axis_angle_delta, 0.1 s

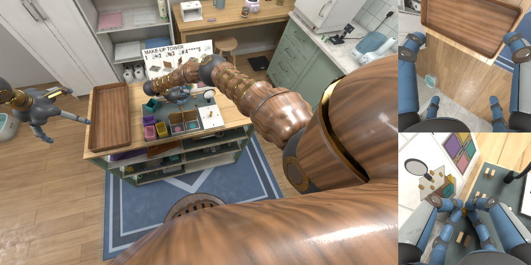R 784 -247 895, 17 -73 -66, -80 29 -53, 15, tips 0 -17 176, 15 0 175, 3 17 176, -18 -4 176. L 664 353 1161, 40 3 -91, -52 -81 -26, 195, tips 0 110 179, 110 0 179, 0 -110 179, -110 0 179. Camera 63 -23 1729, 44 -19 -88, -40 -91 0

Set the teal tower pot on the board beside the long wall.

right position: -0.1 0.2 -0.2; rotation: 0.98 0.17 -0.07 3.0; gripper: 1.1; thumb: 0.0 -0.1 0.0; index: 0.0 0.0 0.0; middle: -0.3 -0.3 -0.2; ring: 0.3 0.4 -0.1
left position: 0.0 0.0 0.0
